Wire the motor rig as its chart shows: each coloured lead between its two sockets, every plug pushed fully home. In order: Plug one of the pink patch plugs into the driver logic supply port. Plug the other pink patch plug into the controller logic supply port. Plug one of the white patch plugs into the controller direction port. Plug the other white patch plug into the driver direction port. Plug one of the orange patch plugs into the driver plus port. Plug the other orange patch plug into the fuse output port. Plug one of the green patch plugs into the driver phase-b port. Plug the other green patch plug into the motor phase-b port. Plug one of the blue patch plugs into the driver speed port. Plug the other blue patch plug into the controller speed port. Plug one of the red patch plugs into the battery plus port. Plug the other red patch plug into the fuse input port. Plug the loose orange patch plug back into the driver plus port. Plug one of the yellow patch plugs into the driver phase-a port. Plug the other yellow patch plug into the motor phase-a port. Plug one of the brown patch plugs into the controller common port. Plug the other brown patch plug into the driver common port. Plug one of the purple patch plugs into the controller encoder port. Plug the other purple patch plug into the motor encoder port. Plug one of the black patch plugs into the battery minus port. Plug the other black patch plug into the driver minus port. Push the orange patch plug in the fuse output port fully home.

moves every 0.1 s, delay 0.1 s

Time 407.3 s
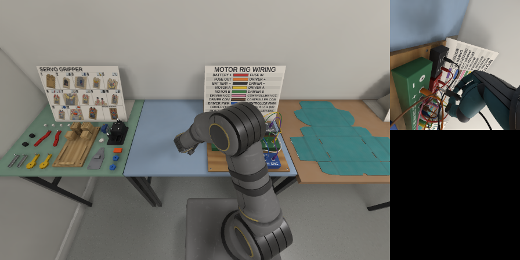C552 R532642360590543503499495600002t515527591i516546592m506538552e522557299 E500552

hold
hold
hold
R501509501500500498500
R501518501499500497500
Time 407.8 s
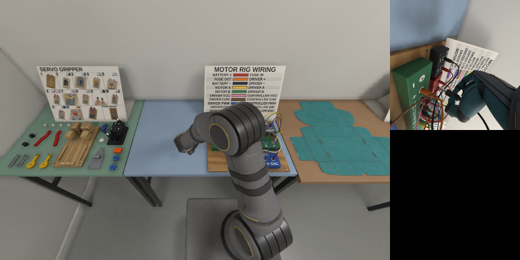C552 R532643360590542503499495600002t515527591i516546592m506538552e522557299 E500552

R501525502499500497500
R500527502499500497500
R500522501
R500515500
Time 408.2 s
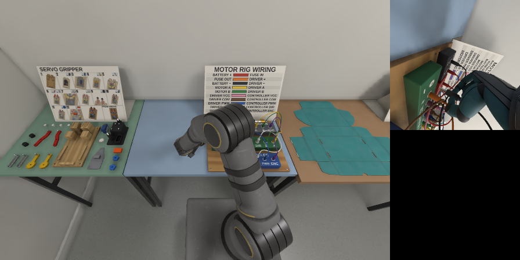C552 R532650361592539503499496600002t515527591i516546592m506538552e519561303 E500552

R501508500
hold
hold
hold
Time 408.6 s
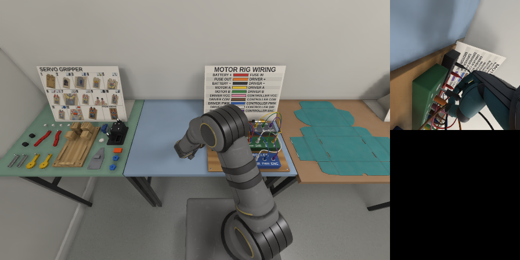C552 R532653361592539503499496600002t515527591i516546592m506538552e518564305 E500552

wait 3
R501500501
R501501501
R501503501
R501504500
R501505500
R501504500
